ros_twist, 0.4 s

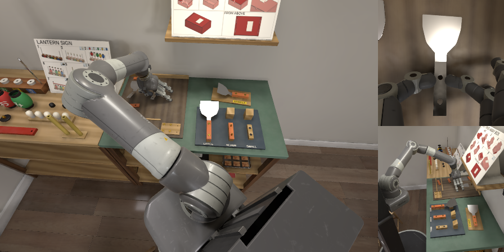R 695 -198 24, 11 -22 -97, -71 -70 8, 14, tips 0 -21 158, 30 98 175, 0 17 160, -30 99 174. Base. Head -40 56. Camera -5 111 771, 43 -36 -83, -64 -77 0

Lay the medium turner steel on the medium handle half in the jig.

twist: {linear: {x: -0.040, y: -0.021, z: -0.007}, angular: {x: 0.00, y: 0.00, z: 0.00}}
gripper: {position: 0.000}
thumb: {thumb_x: 0.000, thumb_y: 0.002, thumb_z: 0.000}
index: {index_x: 0.000, index_y: -0.007, index_z: 0.001}
middle: {middle_x: 0.000, middle_y: -0.002, middle_z: 0.000}
ring: {ring_x: 0.000, ring_y: -0.006, ring_z: 0.001}
cmd_vel: {linear: {x: 0.000, y: 0.000}, angular: {z: 0.000}}
head: {pan: 0.00, tilt: 0.00}
